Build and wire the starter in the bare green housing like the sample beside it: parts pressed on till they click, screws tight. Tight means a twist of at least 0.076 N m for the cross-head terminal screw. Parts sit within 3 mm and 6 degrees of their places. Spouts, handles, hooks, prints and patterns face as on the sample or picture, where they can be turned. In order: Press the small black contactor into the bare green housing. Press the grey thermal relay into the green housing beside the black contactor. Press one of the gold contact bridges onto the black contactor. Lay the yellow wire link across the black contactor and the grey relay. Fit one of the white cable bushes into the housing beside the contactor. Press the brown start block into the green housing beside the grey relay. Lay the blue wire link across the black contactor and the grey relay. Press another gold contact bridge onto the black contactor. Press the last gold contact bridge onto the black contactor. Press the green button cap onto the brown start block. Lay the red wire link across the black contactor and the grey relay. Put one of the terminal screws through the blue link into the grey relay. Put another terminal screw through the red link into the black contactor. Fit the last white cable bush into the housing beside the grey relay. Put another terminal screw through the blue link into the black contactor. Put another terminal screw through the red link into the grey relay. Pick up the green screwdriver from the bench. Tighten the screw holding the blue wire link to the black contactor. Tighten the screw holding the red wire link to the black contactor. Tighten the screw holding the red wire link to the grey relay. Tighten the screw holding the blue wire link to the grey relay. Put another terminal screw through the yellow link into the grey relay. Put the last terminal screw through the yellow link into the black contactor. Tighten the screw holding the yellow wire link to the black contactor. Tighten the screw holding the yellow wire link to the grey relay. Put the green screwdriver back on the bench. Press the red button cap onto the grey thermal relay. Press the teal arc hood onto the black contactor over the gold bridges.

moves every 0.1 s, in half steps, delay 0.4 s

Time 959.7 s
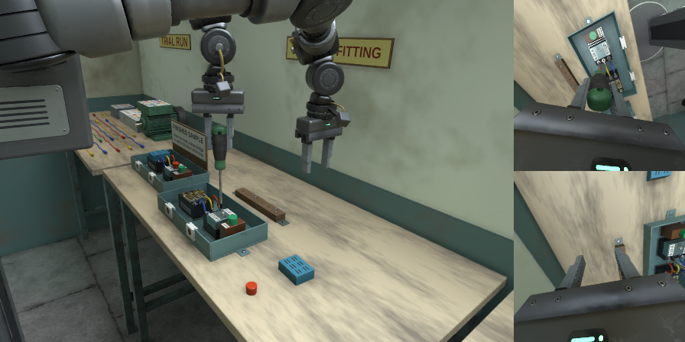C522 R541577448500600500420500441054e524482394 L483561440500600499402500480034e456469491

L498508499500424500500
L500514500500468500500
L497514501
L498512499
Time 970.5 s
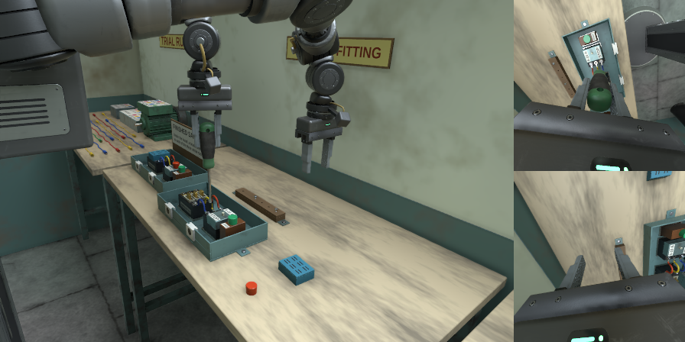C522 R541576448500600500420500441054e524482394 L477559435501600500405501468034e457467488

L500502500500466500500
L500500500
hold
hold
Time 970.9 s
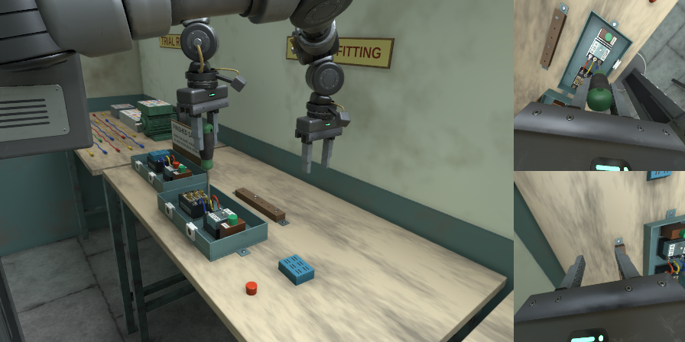C522 R541576448500600500420500441054e524482394 L476560435501600500459501409034e457468488

L498504499500504500500
L497512501499508502500
L497518501499510502500
L497516501498518499500
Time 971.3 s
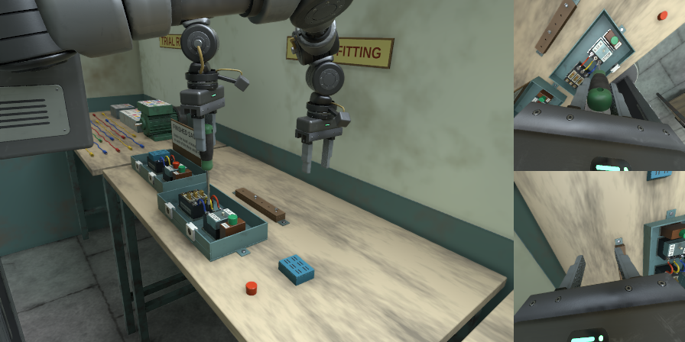C522 R541576448500600500420500441054e524482394 L476560435501600501465501406034e457468488

L498510499500554500500e500494496
L498510499500594500500e498488493
L500510500502618501500e497482490
L500510500501628503500e496482492
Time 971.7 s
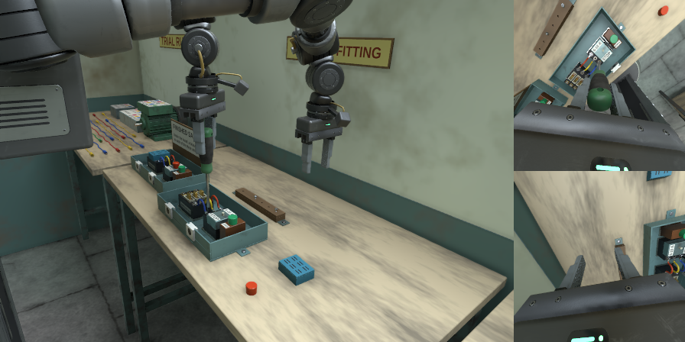C522 R541576448500600500420500441054e524482394 L476562435501600500458500409034e457470488

L500510500499630502500e497486490
L500510500499628502500e497486490
L498510499500628500500e497486490
L498510499500626500500e498488489
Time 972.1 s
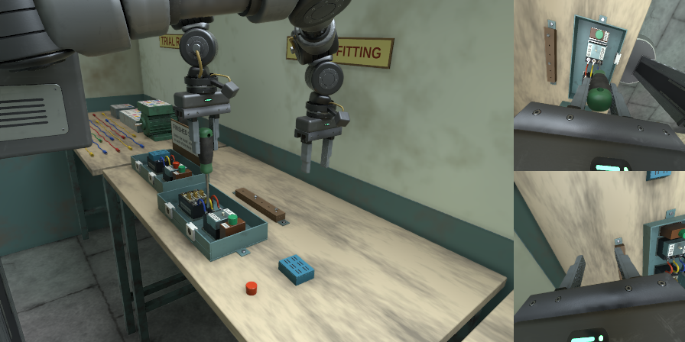C522 R541576448500600500420500441054e524482394 L476562435501600500409501459033e456465487

L499510497499626502500e499488487
L501510498501626503500e499486485
L498510499499628502500e497486484
L498510499499628502500e497486486
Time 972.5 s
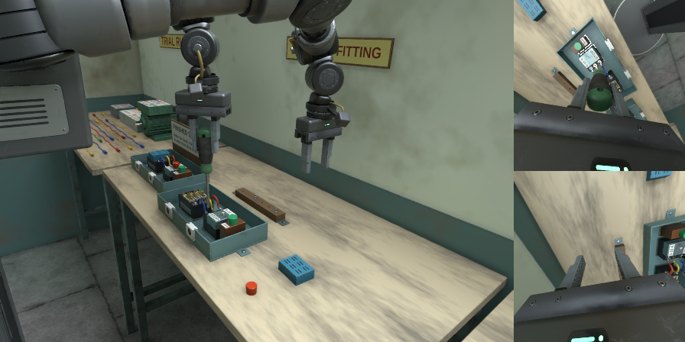C522 R541576448500600500420500441054e524482394 L476562435501600500409501542033e455461485

L498510499499626502500e497486484
L498510499499626502500e497484480
L498510499499628502500
L498512499501628503500
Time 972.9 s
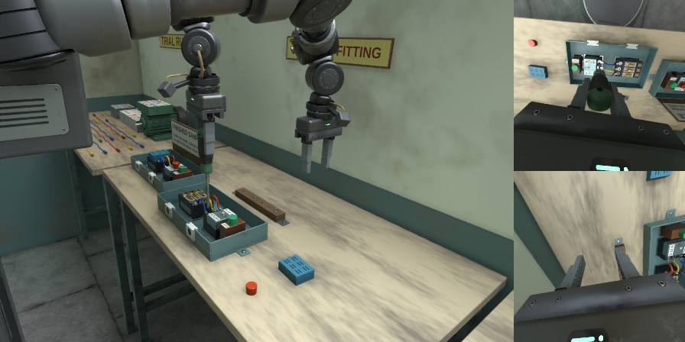C522 R541577448500600500420500441054e524482394 L476562435500600500473500596033e454457482

L498512499501628503500e502498488
L498512499501626503500e505508498
L497512501499628502500e502504494
L497512501499628502500e504510501
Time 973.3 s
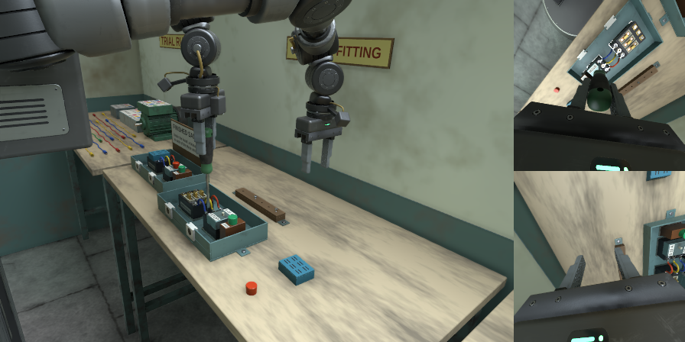C522 R541576448500600500420500441054e524482394 L476562435500600500556500583033e453453478

L497512501501626503500e504508500
L498512499501628503500e507512498
L498512499501626503500e506512502
L497512501501628503500
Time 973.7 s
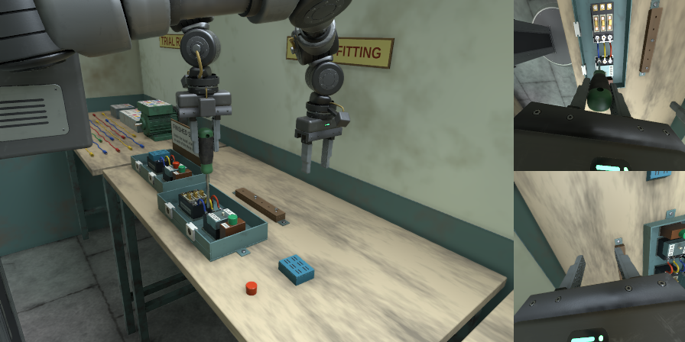C522 R541576448500600500420500441054e524482394 L476562435501600500599499513033e453452477

L497512501501628503500
L499510502499618502500
L499502502501562503500
L500494500499494502500
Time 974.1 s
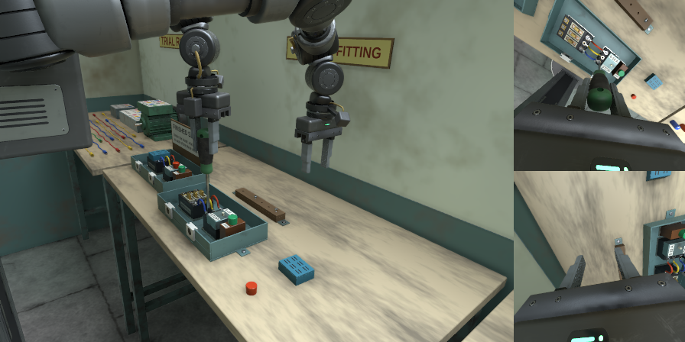C522 R541576448500600500420500441054e524482394 L476562435501600501575500433033e453452477

L498492499499432502500
L500494500500398500500
L498498499500382500500e507514511
L500500500500378500500
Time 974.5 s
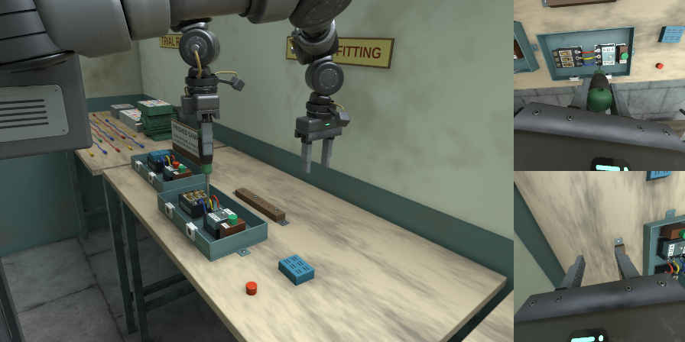C522 R541577448500600500420500441054e524482394 L476562435500600500539500408034e452451476

L500500500501376498500
L500500500501378498500
L500498500500380500500
L500498500498378499500e504520517
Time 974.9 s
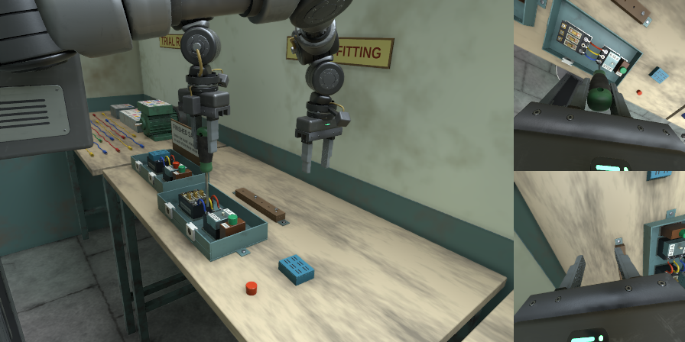C522 R541576448500600500420500441054e524482394 L476561435500600500591501459034e453453479

L500500500498378499500
L498500499500378500500
L500500500500378500500
L500500500500376500500e505518510
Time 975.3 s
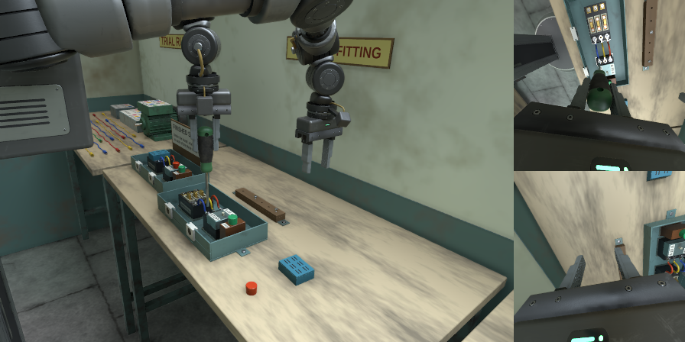C522 R541577448500600500420500441054e524482394 L476561435499600500592500540034e454458482

L499500502500378500500
L497498501500378500500
L498498499500378500500
L500500500500378500500e504514506
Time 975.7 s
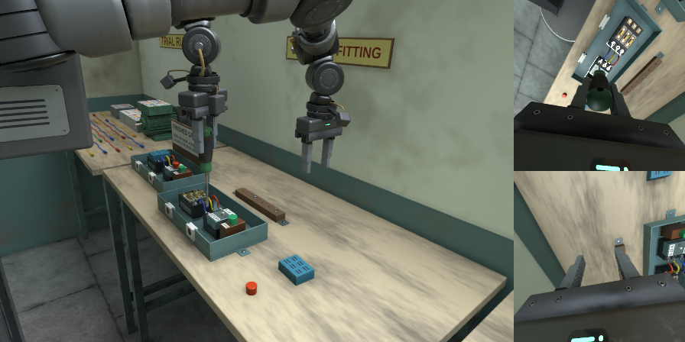C522 R541576448500600500420500441054e524482394 L476561435500600500531501595034e456462485

L500500500500376500500e501506503
L500500500500378500500
L498500499500378500500
L498498499500376500500e504516508
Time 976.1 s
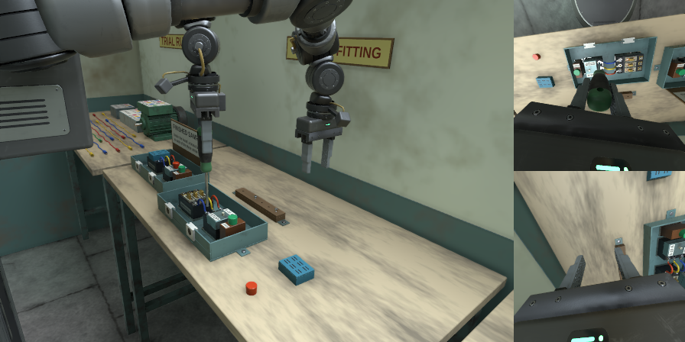C522 R541576448500600500420500441054e524482394 L476561435500600499451501587034e456466487

L499498502500378500500e502510505
L500500500500378500500e499492497
L499500497500378500500
L499498497500378500500e502504501
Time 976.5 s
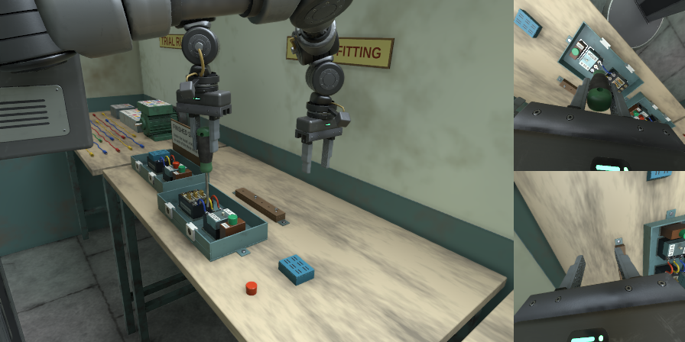C522 R541576448500600500420500441054e524482394 L476561435500600499403500522034e457469489

L498498499500378500500e500498500
L499500502498384499500e497490497
L500510500500424500500
L500516500500468500500
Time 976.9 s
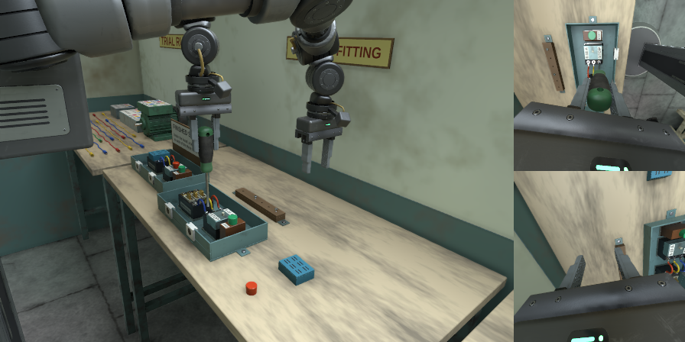C522 R541576448500600500420500441054e524482394 L476561435500600500418500443034e457469488

hold
L498508499
hold
hold
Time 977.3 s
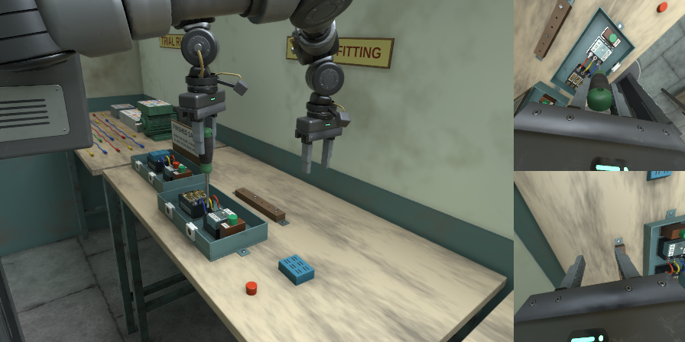C522 R541576448500600500420500441054e524482394 L476562435501600500460500408034e457469488

L499510502500548500500
L499510502500596500500e498490495
L500510500500626500500e496484492
L500510500500630500500e497484490
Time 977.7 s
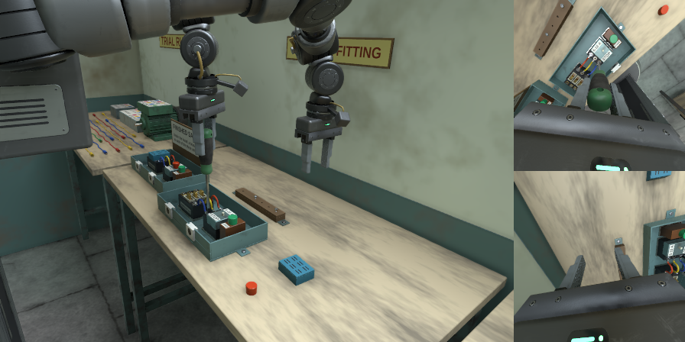C522 R541576448500600500420500441054e524482394 L476562435501600500460501408033e457469488

L500510500500630500500e498486489
L500510500499628502500e498486489
L501510498499628502500
L499510497500628500500
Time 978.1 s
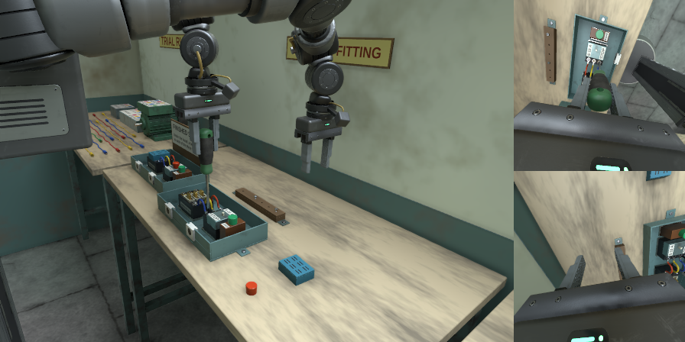C522 R541576448500600500420500441054e524482394 L476562435501600500409501458033e456465487

L499510497500628500500
L498510499499630502500e497484484
L500510500499630502500e496482482
L498510499499632502500
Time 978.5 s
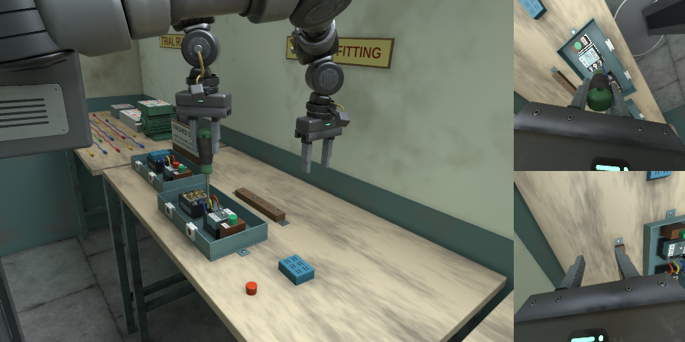C522 R541576448500600500420500441054e524482394 L476562435501600500408501540033e455461484

L499510497499630502500
L498510499499630502500
L498510499499630502500e498486478
L496510499499630502500
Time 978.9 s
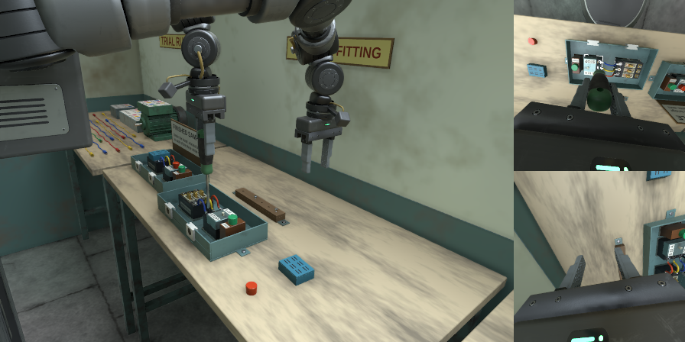C522 R541576448500600500420500441054e524482394 L476562435500600500471500596033e454457481

L496510499501630503500e502500490
L496510499501628503500e504506495
L498510499501630503500e504510500
L497510501499630502500e506510502
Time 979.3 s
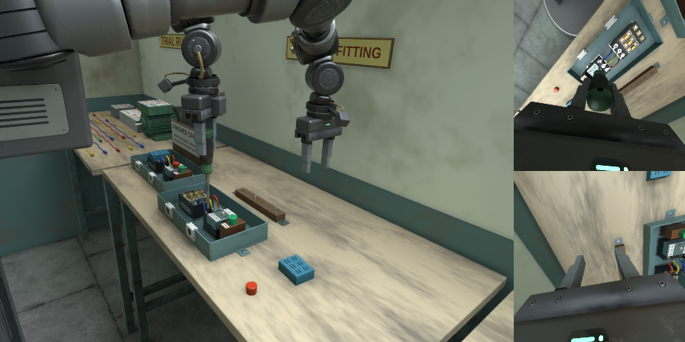C522 R541576448500600500420500441054e524482394 L476562435500600500555500584033e453453478

L497510501499628502500
L497510501501628503500e506510502
L498510499501630503500e503508497
L498510499501630503500
